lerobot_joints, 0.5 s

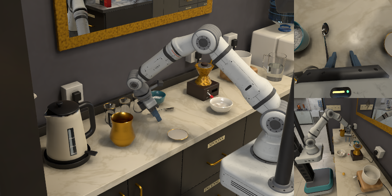R joints -25 42 90 159 -68 145, 568 154 15, -15 -43 -89, -95 32 0, 42. Torso joints 494. Camera -610 1261 912, 67 -60 -45, -66 -75 0
{"j1.pos": -24.7, "j2.pos": 42.1, "j3.pos": 90.4, "j4.pos": 159.4, "j5.pos": -68.2, "j6.pos": 144.6, "grip.pos": 38, "t1.pos": 494.4}

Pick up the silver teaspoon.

{"j1.pos": -22.8, "j2.pos": 39.2, "j3.pos": 91.5, "j4.pos": 159.3, "j5.pos": -68.7, "j6.pos": 142.3, "grip.pos": 22, "t1.pos": 494.3}
